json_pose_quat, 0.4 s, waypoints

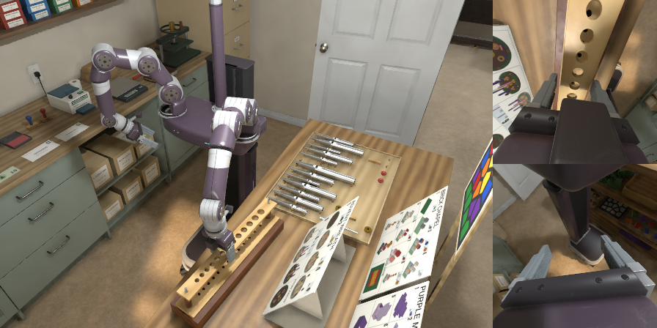R 147 -261 151, -56 48 -68, 65 76 0, 94. L 531 373 138, -10 5 -99, -10 -99 -5, 66. Base. Camera 1147 818 1147, -67 -38 -63, -49 87 0
{"right": {"position": [0.147, -0.261, 0.151], "rotation": [0.376, -0.317, -0.859, -0.138], "gripper": 0.094}, "left": {"position": [0.531, 0.373, 0.138], "rotation": [0.025, -0.997, 0.048, 0.049], "gripper": 0.066}, "base": [0.000, 0.000, 0.000]}

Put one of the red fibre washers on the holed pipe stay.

{"left": {"position": [0.528, 0.375, 0.156], "rotation": [0.025, -0.997, 0.049, 0.049]}, "base": [0.000, 0.000, -0.001]}
